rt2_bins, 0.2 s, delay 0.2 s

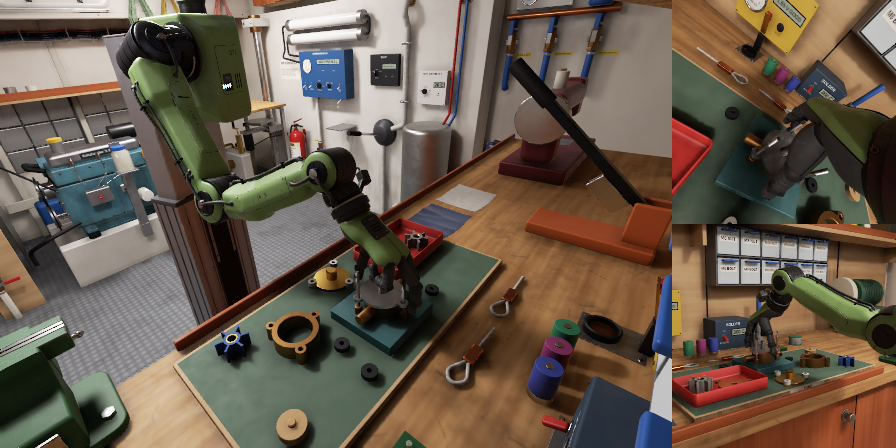R 631 -274 971, -1 -3 -100, 95 -31 0, 96, tips 15 -12 123, 24 106 124, 6 107 125, -10 41 66. Camera 772 -700 1347, -41 77 -48, 90 44 -6

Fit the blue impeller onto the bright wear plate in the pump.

0 128 128 148 126 129 128 0 128 128 128 128 128 128 128 128 128 128 128 128
